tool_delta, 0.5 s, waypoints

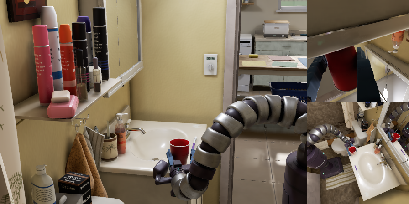R 65 740 1601, -13 -9 99, -99 0 -13, 92. Camera 800, 0 29 96, 100 2 0

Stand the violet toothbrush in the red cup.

R409513490515514504524
